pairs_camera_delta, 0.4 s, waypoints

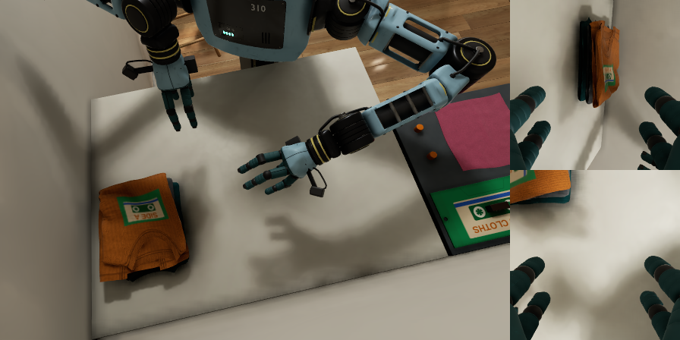R -166 -145 653, 5 57 82, -20 -80 57, 89, tips 19 -53 131, 19 52 131, -19 52 131, -19 -52 131. L 7 23 628, -84 43 34, -45 -18 -88, 88, tips 19 52 131, 19 -52 131, -19 -52 131, -19 52 131. Base. Camera 754, -4 -35 -93

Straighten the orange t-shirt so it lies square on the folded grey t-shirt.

done
